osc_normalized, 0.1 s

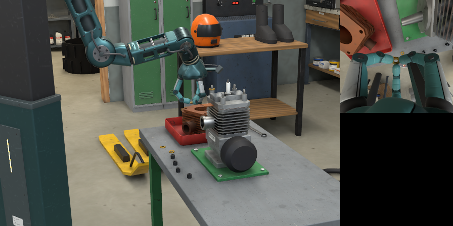R 411 -248 164, -1 1 -100, -100 -9 1, 15, tips 0 -16 136, 13 8 136, -13 8 137. Base. Camera -1030 -1163 664, 78 55 -30, 57 -82 -3

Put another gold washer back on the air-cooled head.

[0.005, -0.105, 0.094, -0.002, 0.004, -0.044, 1.00, 0.000, 0.000, 0.000, 0.000, 0.000, 0.000, 0.000, 0.000, 0.000, 0.000, 0.000, 0.000]
